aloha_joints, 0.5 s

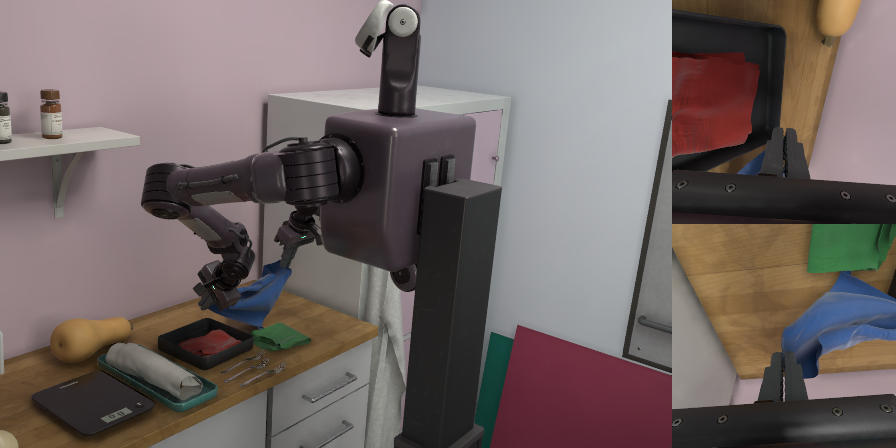R joints 7 1 7 102 -26 -86 20, 551 -246 1046, 38 -2 -92, 1 100 -1, 2. L joints 77 18 -119 86 -28 -45 54, 578 17 989, 67 -10 -74, 74 3 67, 2. Torso joints 940. Base. Camera -739 1156 1708, 60 -75 -27, -77 -64 6
[1.347, 0.309, -2.071, 1.503, -0.493, -0.787, 0.940, 0.02, 0.118, 0.015, 0.126, 1.782, -0.452, -1.496, 0.342, 0.02, 0.940, 0.000, 0.000, 0.000]

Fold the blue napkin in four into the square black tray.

[1.335, 0.336, -2.059, 1.478, -0.518, -0.706, 0.930, 0.02, 0.119, -0.009, 0.104, 1.820, -0.450, -1.546, 0.351, 0.03, 0.940, 0.000, 0.000, 0.000]
